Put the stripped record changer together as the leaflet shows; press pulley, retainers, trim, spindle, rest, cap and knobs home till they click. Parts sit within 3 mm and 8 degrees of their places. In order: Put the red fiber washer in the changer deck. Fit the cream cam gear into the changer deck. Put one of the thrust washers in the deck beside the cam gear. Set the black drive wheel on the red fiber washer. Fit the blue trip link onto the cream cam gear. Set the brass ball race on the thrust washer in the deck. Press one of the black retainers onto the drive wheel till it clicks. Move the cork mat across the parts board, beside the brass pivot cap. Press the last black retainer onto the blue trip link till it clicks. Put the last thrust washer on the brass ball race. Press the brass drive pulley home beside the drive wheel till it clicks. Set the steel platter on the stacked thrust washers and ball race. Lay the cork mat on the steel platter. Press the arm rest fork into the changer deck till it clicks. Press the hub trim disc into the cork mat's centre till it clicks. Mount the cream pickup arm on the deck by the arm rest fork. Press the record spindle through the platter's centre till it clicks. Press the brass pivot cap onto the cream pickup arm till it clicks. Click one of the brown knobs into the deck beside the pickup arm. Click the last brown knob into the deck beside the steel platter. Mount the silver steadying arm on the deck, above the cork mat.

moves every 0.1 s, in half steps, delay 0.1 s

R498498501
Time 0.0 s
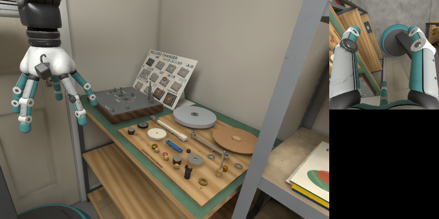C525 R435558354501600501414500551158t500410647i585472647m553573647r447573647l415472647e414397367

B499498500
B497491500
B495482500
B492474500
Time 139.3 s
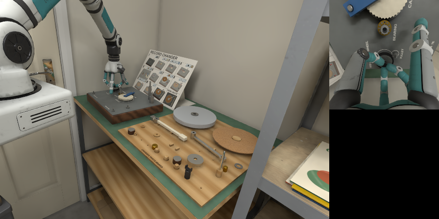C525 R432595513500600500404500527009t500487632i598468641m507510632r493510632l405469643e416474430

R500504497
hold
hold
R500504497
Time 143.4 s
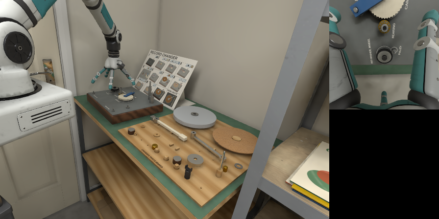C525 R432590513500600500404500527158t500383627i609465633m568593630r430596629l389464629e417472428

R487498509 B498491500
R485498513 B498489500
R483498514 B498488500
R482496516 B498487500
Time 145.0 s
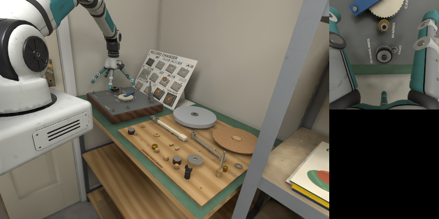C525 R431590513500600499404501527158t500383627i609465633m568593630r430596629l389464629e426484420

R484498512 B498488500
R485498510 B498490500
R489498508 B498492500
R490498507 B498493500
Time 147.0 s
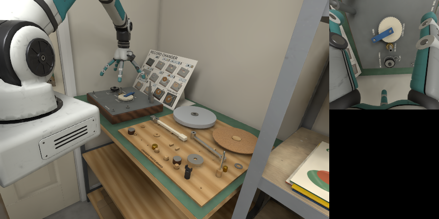C525 R452574499500600500405500532158t500386630i607465633m567592632r433593631l391465632e439469405

R591492435500504500500
R593496434499506498500
R593496434499506498500
R592496432500506500500
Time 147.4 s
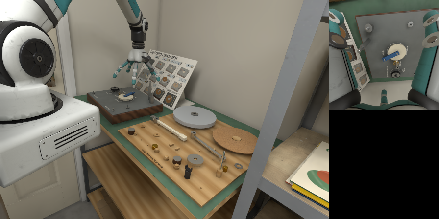C525 R472573485500600500406500535158t500386629i608465632m567592632r433593631l391464632e447462397

R592498432500506500500
R593500434499506498500
R593498434499506498500
R593498434500506500500
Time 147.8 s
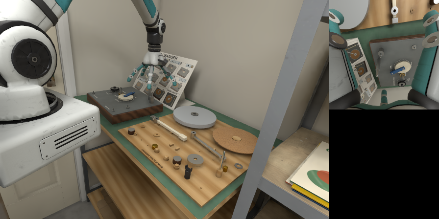C525 R492573472500600500408500539158t500386629i608465632m567592632r433593631l391464632e454459391

R593500434500506500500
R591502435500506500500
R591502435499506498500
R593504434499506498500
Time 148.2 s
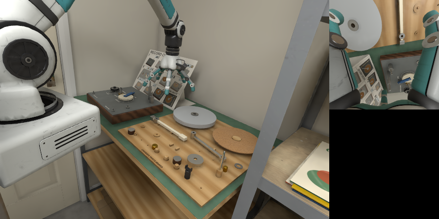C525 R512573459500600500410499543158t500386629i608465632m567592632r433593631l391464632e463459385

R591504435500506500500
R591506435500506500500
R591508435
R591512435499504498500
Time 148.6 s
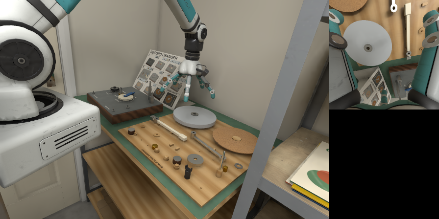C525 R532575445499600500412499547158t500386629i608465632m566592632r433593631l391464632e472462381

R591514435499506498500
R590516436502506499500
R589520435502506499500
R587526436499506498500
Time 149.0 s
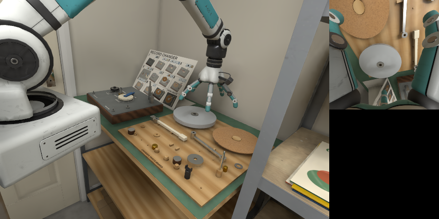C525 R554579430499600501414499551158t500386629i608465632m567592632r433593631l391464632e482467377

R586530439499506498500
R582540442499506498500
R577552446
R560566457502504499500
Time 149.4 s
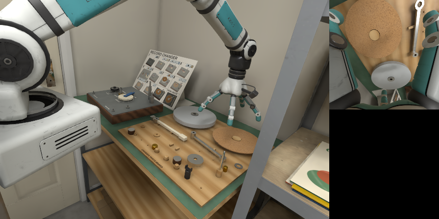C525 R572588418499600500416500554158t500386629i608465632m566592632r433593631l391464632e493478374

R541572468
R520558483
R504540495
R497520500
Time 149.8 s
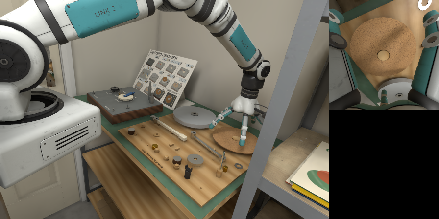C525 R579600414499600501416499555158t500386629i608465632m566592632r433593631l391464632e499488373

R496508501
hold
hold
hold
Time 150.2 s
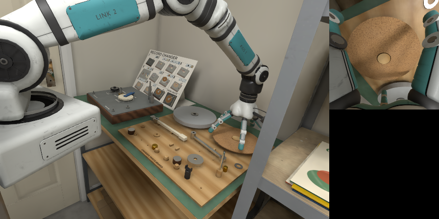C525 R578602414500600501416500555158t500386629i608465632m566592632r433593631l391464632e499488374

R499498498
hold
R497498500
R496498501
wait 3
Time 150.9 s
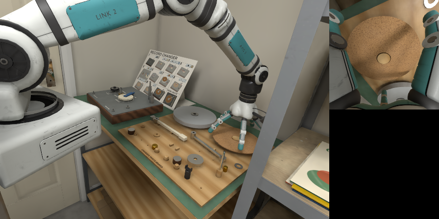C525 R578602414500600501416500555158t500386629i608465632m566592632r433593631l391464632e499488374

R499506498
R499514498
R499524498
R499526498
R497520500
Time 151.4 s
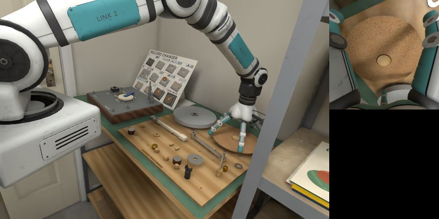C525 R578606414500600501416499555158t500386629i608465632m566592632r433593631l391464632e501491374

R497510500
hold
hold
hold
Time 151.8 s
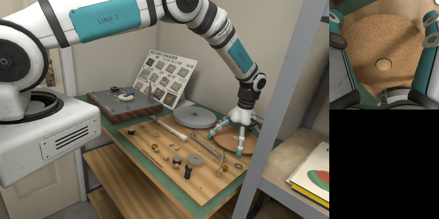C525 R578609414500600501416500555158t500386629i608465632m566592632r433593631l391464632e501492374

hold
Rt500502502i498501501m499498501r501499501l499500499
Rt500505505i494502504m497495504r503496503l503501502
Rt500508507i492503506m495493506r505493505l507502504
Rt500510508i495501503m494492507r506491507l510503506
Rt500506504i497501502m498498501r505492506l510503506
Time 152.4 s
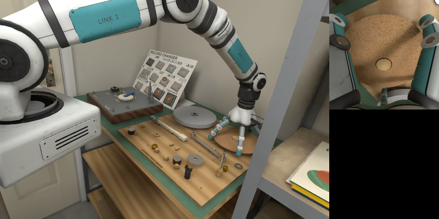C525 R578609414500600501416500555158t500394636i601467637m562585637r437587636l397466635e501492374

Rt500505504i496501503m498498501r502497502l504502503
Rt500500499i496501503m499499501l503501502
Rt500502501i497501502m498496503r502497502l503501502
Rt500504501i495502502m496494504r505493504l506502503
Rt500504502
hold
Rr504495503
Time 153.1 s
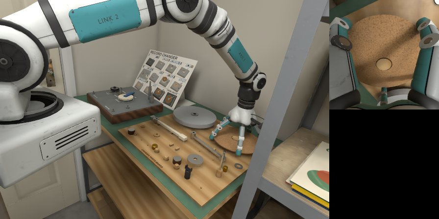C525 R578609414500600501416499555158t500396638i599468638m561583638r440583638l402468638e501492374

Rm497496503
R499498498
R499490498
R498480501497500500500
R501464509
R503458522496502501500
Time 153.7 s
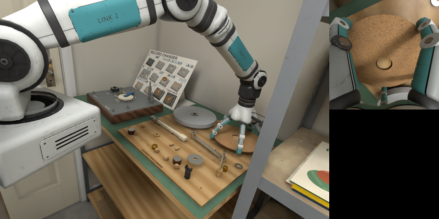C525 R578605415500600500416500555158t500396638i599468638m561583639r440583638l402468638e500491375

R511470539490502503500
R515488553486502505500
R517502554486502505500t500504503m497497502r503494504l505501503
R509514533
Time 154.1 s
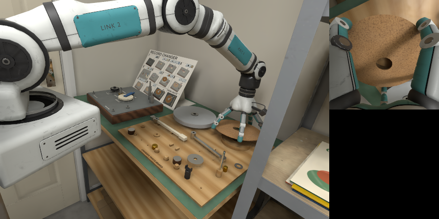C525 R582601425497600491417503556158t500396638i599468638m561583639r440583638l402468638e501504381

R499522513
R498514501500500500500
R499508498
hold
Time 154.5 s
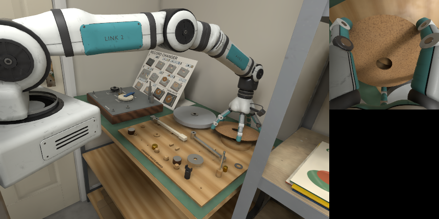C525 R582605427496599490417503556158t500396638i599468638m560584639r439583639l402468638e502510383

hold
hold
R497488500i495501503r504495503l504501502
R494476502
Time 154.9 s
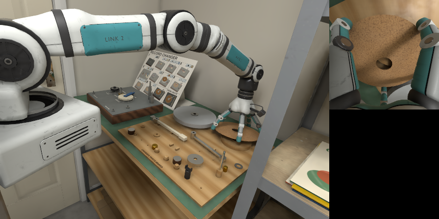C525 R582605427496599490417503556158t500396638i598468638m560584639r439583639l402468638e502509382

R479464515502500499500
R462460532503500498500
R441464552506500498500
R427472566506500498500
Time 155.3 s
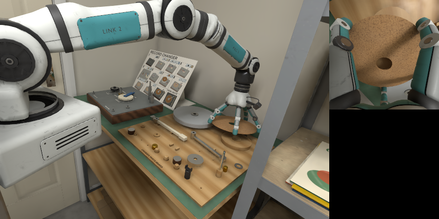C525 R575598433498600492417502556158t500396638i598468638m560583639r440583639l402468638e497499385

R422480573506500498500
R420488574508500497500
R425494568509500499500
R432494560507500500500
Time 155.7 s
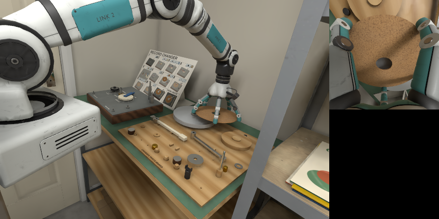C525 R558595449500600497417501556158t500396638i598468638m560583639r440583639l402468638e489489390

R451496545504500499500
R468498528
R484498512503500500500
R493498505
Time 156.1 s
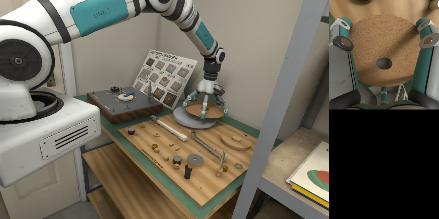C525 R551595456500600500418500557158t500396638i598468638m560583639r440583639l402468638e485487393

hold
R499500498
hold
hold
R499490498
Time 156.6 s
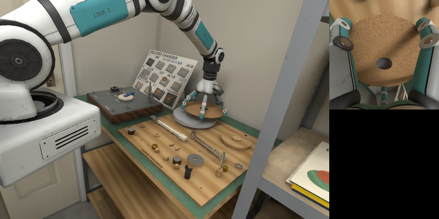C525 R551595456500600500418500557158t500396638i598468638m560583639r440583639l402468638e485487393

R498480497
R492472486
R483470473500502500500
R468472452499504498500t500505502m498497501r503494503l504502502
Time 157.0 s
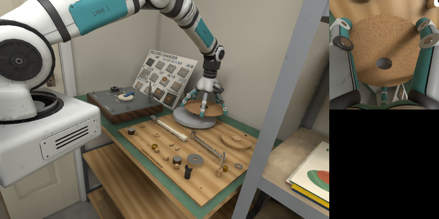C525 R550592455500600500418500557158t500396638i598468638m560583639r440583639l402468638e483481391

R453478430499504498500
R445484419499504498500
R443490413498506501500
R442494411498506501500
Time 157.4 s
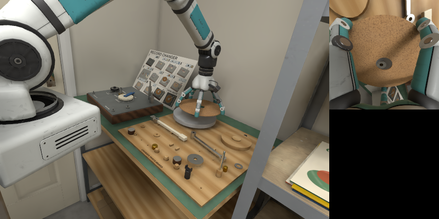C525 R540588440501600500420501559158t500397638i598468638m561583638r439583638l402468638e476466382

R442496411497506500500
R442498411497506500500
R442500411497506500500
R443504413497506500500
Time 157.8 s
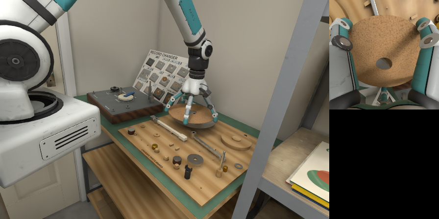C525 R528587421502600499422502563158t500397638i598468638m561584638r439583638l402468638e469454372

R441506414500506500500
R441510414500506500500
R443516413497506500500
R444526414497504500500
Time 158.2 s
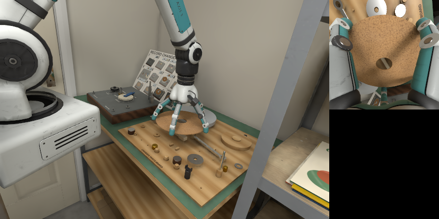C525 R514590400502600498426503567158t500397638i598468638m561584638r439583638l402468638e462447364

R449536421497504500500
R459548438498504501500
R472556456
R485548476500502500500
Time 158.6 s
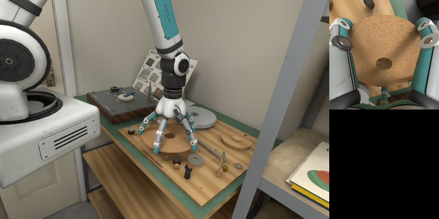C525 R505600387502600497427503569158t500397638i598468638m561584638r439583638l402468638e464448362

R494532492
R499516498
R500506500
Rr504494504l504500502
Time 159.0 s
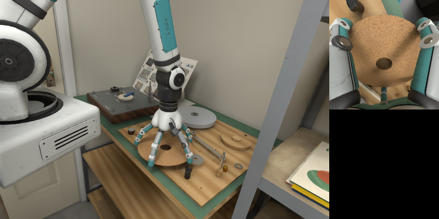C525 R505605386502600497428503569158t500397638i598468638m561584638r439583638l402468638e468450364

hold
hold
R500502497
R500504497
R500508497
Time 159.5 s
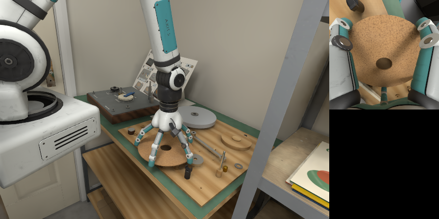C525 R505606386502600497428504569158t500397638i598468638m560583638r439583639l402467638e468450364

R500508497
R499510498
R499508498
R499506498
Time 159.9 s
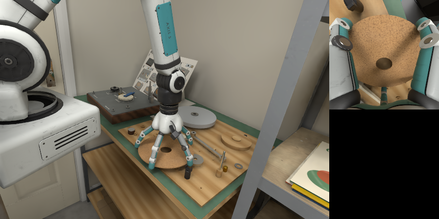C525 R505608386502600497428504569158t500397638i598468638m560583638r439583639l402467638e470452365

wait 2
Rm497497503l503502502
hold
Rt500502501i498500501m499498501r502497502l502501501
Rt500499500i501500500m500500499r500499500l500499500
Rr500500499
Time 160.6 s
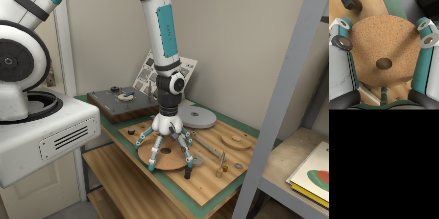C525 R505608386502600497428504569158t500395638i600468637m561584637r439583638l401467638e470452365

Rt500499499i501500499m501501499r499501499l499499499
Rm501501499l499500499
Rt500499499i501499499m501502499r499502499
Rt500495496i505498497m503505497r497504497l495499497
Rt500495496i505498497m504505497r496505496l494499497
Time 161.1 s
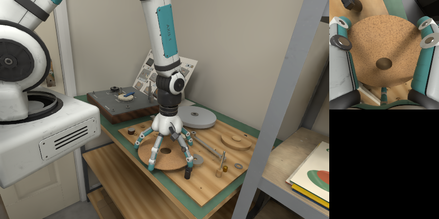C525 R505608386502600497428504569158t500392635i602466635m563587635r437586636l398466636e470452365

Rt500496496i504499497l495499497
Rt500498498
R499496498
R499490498i501500499r500501499l499500499
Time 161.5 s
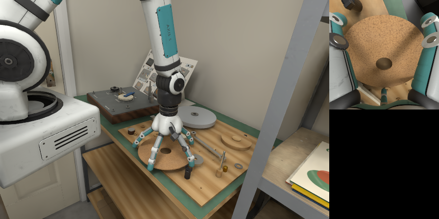C525 R505608386502600497428504569158t500389632i605466633m565590633r434589634l395466634e470452365

R499482498
R499472498
R499468498
R499468498m500500499
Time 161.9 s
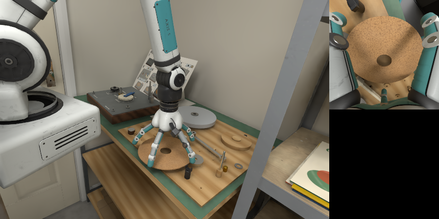C525 R505603386503600497428504569158t500389632i605466633m565590633r435590633l394466633e466449363

R499476498
R502486499
hold
hold
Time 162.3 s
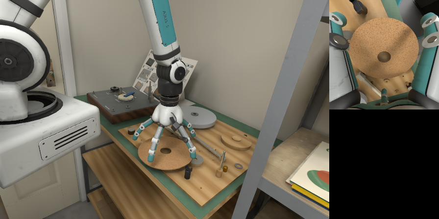C525 R505600386502600497428504569158t500389632i605466633m565589634r435590633l394466633e464447361

R499498498m501501499
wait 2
Rt500501501m500501500r500500501
Rt500506505i503499499m497496504r503496504l498499499
Rt500513510i506498497m492490509r508489509l499500500
Rt500518512i507498496m489485512r511485512l497499499
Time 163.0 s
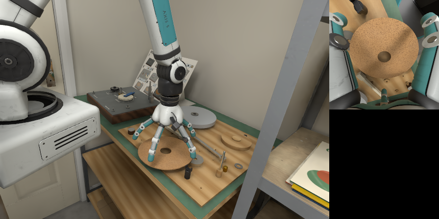C525 R505600386502600497428504569158t500393635i607465632m564588635r436588635l393465632e464447361

Rt500515510i504499498m491487510r510487510l495498497
hold
Rt500503502i500499500l497499498
hold
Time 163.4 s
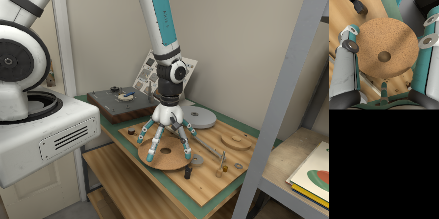C525 R505600386502600497428504569158t500410647i613463629m554574646r447574646l387463629e464447361

hold
B499496500
Ri500501500 B496485500
B492472500
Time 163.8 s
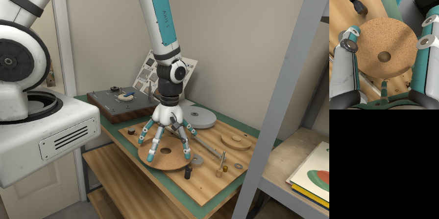C525 R506600386503600497428504569158t500410647i612463630m553573647r447573647l387463629e466447359

Ri501500499 B489464500
Ri503499497 B489465500
B492474500
B497488500
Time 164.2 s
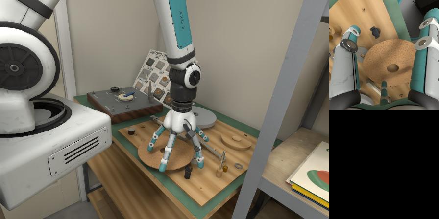C525 R517600374502600498428503569158t500410647i611464631m553573647r447573647l387463629e476447349

hold
hold
hold
hold
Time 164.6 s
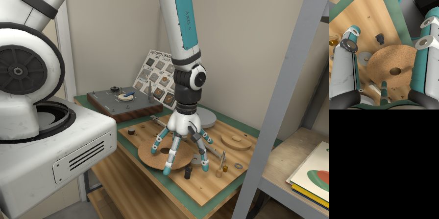C525 R517600374503600497428504569158t500410647i612464630m553573647r447573647l387463629e476447349

hold
hold
hold
R499486498t500502500i501500499m499498500r501498500
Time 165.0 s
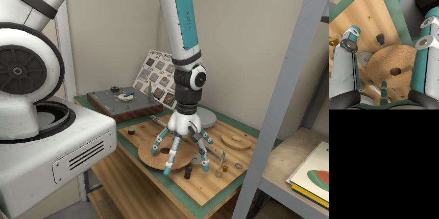C525 R517600373502600497428504569158t500410647i612464630m553573647r447573647l387463629e476447349

R500472500t500505500m497496500r503495500
R504462502t500508500m495493500r505493500
R507458503500502500500t500510500i502499498m494492500r506492500
R513456508t500510500m494492500r506492500
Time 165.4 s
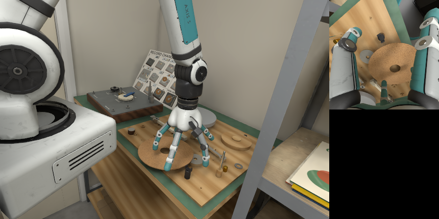C525 R518594374503600497428504569150t500417647i610464632m549567647r451567647l387463629e471444345

R518460512500502500500t500508500m494492500r506492500
R525466514501504502500t500506499m494492499r506492499
R531472520501506502500t500505500m494492500r506491500
R535482522500506500500t500506500m494492500r506491500
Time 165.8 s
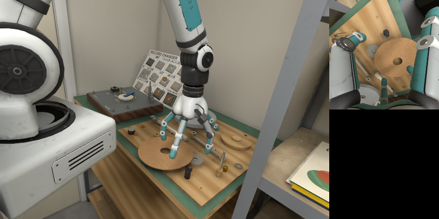C525 R522586377502600498430503571126t500427647i612464630m541557647r459557647l387463629e469443344

R536490523500506500500t500507500m494491500r507491500
R536494523500506500500t500508500m493491500r507491500
R537498525502506499500t500508500m493491500r507491500
R537498525502506499500t500508500m493491500r507491500
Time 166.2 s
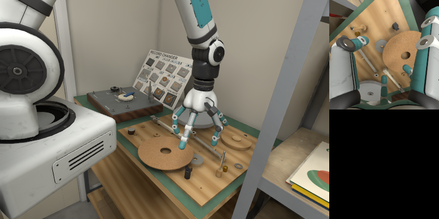C525 R530584382502600498433503574103t500436647i612464630m534547647r467546647l387463629e473446347

R538498522501506502500t500508500m493491500r507490500
R538498522501506502500t500508500m493491500r507490500
R537500525502508499500t500509500m493490500r507490500
R537500525502508499500t500510500m493490500r507490500
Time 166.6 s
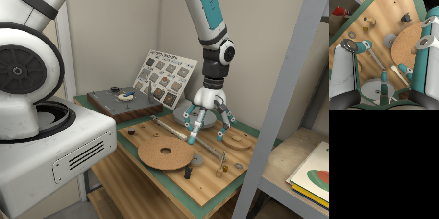C525 R539584389501600498438502578075t500447647i612464630m525535647r476533647l387463629e479449350

R536498523502506499500t500511500m493490500r507490500
R536498523502506499500t500511500m493490500r507490500
R537500525500506500500t500511500m493490500r507490500
R537500525500506500500t500511500m493490500r504495500
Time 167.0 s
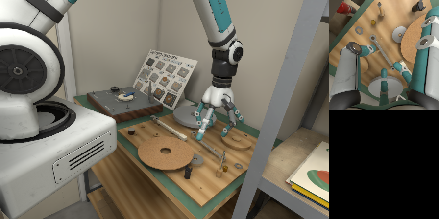C525 R546584394501600499441502581051t500459647i612464630m518525647r483523647l387463629e484453354

R537500525502506499500t500511500m496495500r504495500
R536500523503506500500t500511500m497496499r503496499
R538500522503506500500t500511499
R538502522500506500500t500503498m497496498r503496498l501500501
